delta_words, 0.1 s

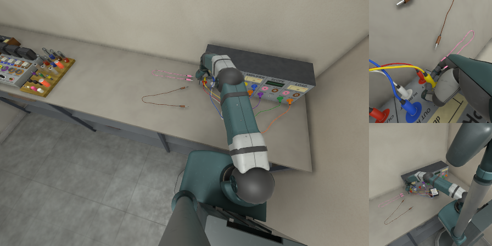R 156 799 716, 57 79 22, -82 53 24, 7, tips 18 31 106, 18 60 108, 6 46 63. Base. Camera 1756, 0 91 41, 100 0 0

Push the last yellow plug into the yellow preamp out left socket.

R left 3 up 1 near 8 tipnear 1 ccw 2 tipright 1 open 2t500498500i500500500m500500500 B500500500
